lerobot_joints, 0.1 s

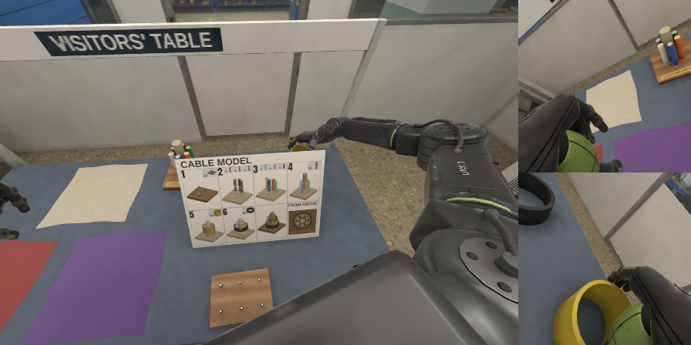R joints 74 60 -100 68 105 -29 -21, 570 -419 857, 0 -1 -100, 94 33 0, 96, tips 14 -16 120, 21 112 120, 4 113 121, -12 114 117, -28 112 97. L joints 74 83 -54 130 75 -82 47, 401 320 1121, -1 0 -100, -100 -1 1, 25, tips 15 -19 124, 15 -74 126, 7 -43 74, -10 -41 66, -21 -39 60. Torso joints 473. Base. Head -22 50. Camera 94 -29 1438, 60 -24 -77, -37 -93 0
{"right_j1.pos": 73.9, "right_j2.pos": 59.8, "right_j3.pos": -100.1, "right_j4.pos": 67.6, "right_j5.pos": 104.7, "right_j6.pos": -28.7, "right_j7.pos": -20.7, "right_grip.pos": 100, "right_thumb_x.pos": 14.4, "right_thumb_y.pos": -15.9, "right_thumb_z.pos": 120.0, "right_index_x.pos": 20.8, "right_index_y.pos": 112.4, "right_index_z.pos": 120.0, "right_middle_x.pos": 4.2, "right_middle_y.pos": 113.3, "right_middle_z.pos": 120.7, "right_ring_x.pos": -12.2, "right_ring_y.pos": 114.2, "right_ring_z.pos": 117.2, "right_little_x.pos": -28.3, "right_little_y.pos": 112.0, "right_little_z.pos": 96.8, "left_j1.pos": 74.4, "left_j2.pos": 82.7, "left_j3.pos": -53.6, "left_j4.pos": 130.3, "left_j5.pos": 75.1, "left_j6.pos": -82.4, "left_j7.pos": 47.5, "left_grip.pos": 26, "left_thumb_x.pos": 14.7, "left_thumb_y.pos": -19.1, "left_thumb_z.pos": 124.4, "left_index_x.pos": 15.3, "left_index_y.pos": -74.4, "left_index_z.pos": 125.6, "left_middle_x.pos": 6.7, "left_middle_y.pos": -43.2, "left_middle_z.pos": 74.5, "left_ring_x.pos": -10.1, "left_ring_y.pos": -40.6, "left_ring_z.pos": 66.3, "left_little_x.pos": -21.3, "left_little_y.pos": -38.8, "left_little_z.pos": 59.8, "t1.pos": 473.3, "forward.pos": 0.0, "left.pos": 0.0, "turn_left.pos": 0.0, "pan.pos": -21.9, "tilt.pos": 50.0}

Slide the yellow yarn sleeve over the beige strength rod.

{"right_j1.pos": 73.6, "right_j2.pos": 59.7, "right_j3.pos": -100.0, "right_j4.pos": 67.3, "right_j5.pos": 104.9, "right_j6.pos": -28.6, "right_j7.pos": -21.0, "right_grip.pos": 100, "right_thumb_x.pos": 14.6, "right_thumb_y.pos": -19.8, "right_thumb_z.pos": 118.6, "right_index_x.pos": 20.8, "right_index_y.pos": 113.8, "right_index_z.pos": 119.3, "right_middle_x.pos": 4.2, "right_middle_y.pos": 114.6, "right_middle_z.pos": 120.6, "right_ring_x.pos": -12.4, "right_ring_y.pos": 114.6, "right_ring_z.pos": 116.5, "right_little_x.pos": -28.3, "right_little_y.pos": 112.0, "right_little_z.pos": 97.1, "left_j1.pos": 74.4, "left_j2.pos": 82.7, "left_j3.pos": -53.6, "left_j4.pos": 130.3, "left_j5.pos": 75.1, "left_j6.pos": -82.4, "left_j7.pos": 47.5, "left_grip.pos": 26, "left_thumb_x.pos": 14.9, "left_thumb_y.pos": -19.3, "left_thumb_z.pos": 124.4, "left_index_x.pos": 15.2, "left_index_y.pos": -74.6, "left_index_z.pos": 125.6, "left_middle_x.pos": 6.7, "left_middle_y.pos": -43.2, "left_middle_z.pos": 74.6, "left_ring_x.pos": -10.2, "left_ring_y.pos": -40.8, "left_ring_z.pos": 66.0, "left_little_x.pos": -20.9, "left_little_y.pos": -39.2, "left_little_z.pos": 59.5, "t1.pos": 473.3, "forward.pos": 0.0, "left.pos": 0.0, "turn_left.pos": 0.0, "pan.pos": -21.9, "tilt.pos": 50.0}
